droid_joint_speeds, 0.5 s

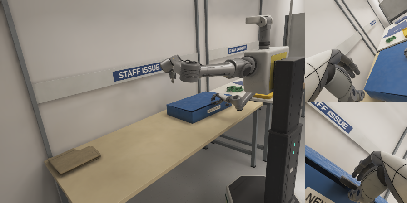R joints 33 40 -92 106 -54 -88 113, 542 -107 937, 76 -1 -65, 65 -1 76, 31, tips 15 27 134, 25 74 135, 6 75 136, -11 75 131. L joints 21 94 -11 118 123 -37 -28, 574 356 1242, 27 -33 -91, -58 70 -42, 39, tips 14 -23 134, 25 -78 135, 7 -79 135, -12 -79 131. Torso joints 848. Base. Camera -600 1390 1549, 79 -54 -29, -59 -80 -11

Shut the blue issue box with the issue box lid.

[-0.03, -0.02, -0.01, -0.09, -0.03, 0.03, 0.06, 0.73, 0.001, -0.001, 0.000, 0.000, 0.000, 0.000, 0.000, 0.002, 0.000, 0.000, 0.000, 0.000, 0.00, 0.00, 0.00, 0.00, 0.00, 0.00, 0.00, 0.62, 0.000, 0.000, 0.000, 0.000, 0.000, 0.000, 0.000, 0.000, 0.000, 0.000, 0.000, 0.000, 0.000, 0.000, 0.000, 0.000]
